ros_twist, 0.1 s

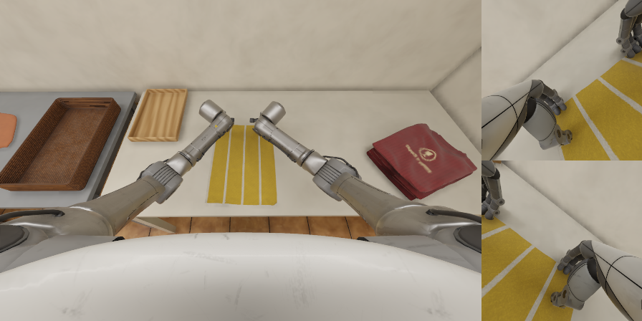R 723 -118 18, -7 0 -100, 100 -1 -7, 46, tips 14 20 134, 25 81 136, 7 82 135, -11 82 131. L 729 99 18, -7 0 -100, -99 8 7, 40, tips 14 -23 134, 25 -80 136, 6 -78 135, -11 -79 131. Base. Head 0 60. Camera 119 0 740, 49 0 -87, 0 -100 0

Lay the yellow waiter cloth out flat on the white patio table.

right_twist: {linear: {x: 0.064, y: 0.001, z: 0.001}, angular: {x: 0.00, y: 0.00, z: 0.00}}
right_gripper: {position: 0.048}
right_thumb: {thumb_x: 0.000, thumb_y: 0.000, thumb_z: 0.000}
right_index: {index_x: 0.000, index_y: 0.000, index_z: 0.000}
right_middle: {middle_x: 0.000, middle_y: 0.000, middle_z: 0.000}
right_ring: {ring_x: 0.000, ring_y: 0.000, ring_z: 0.000}
left_twist: {linear: {x: 0.065, y: -0.004, z: -0.003}, angular: {x: 0.00, y: 0.00, z: 0.00}}
left_gripper: {position: 0.043}
left_thumb: {thumb_x: 0.000, thumb_y: 0.000, thumb_z: 0.000}
left_index: {index_x: 0.000, index_y: 0.000, index_z: 0.000}
left_middle: {middle_x: 0.000, middle_y: 0.000, middle_z: 0.000}
left_ring: {ring_x: 0.000, ring_y: 0.000, ring_z: 0.000}
cmd_vel: {linear: {x: 0.000, y: 0.000}, angular: {z: 0.00}}
head: {pan: 0.00, tilt: 0.00}
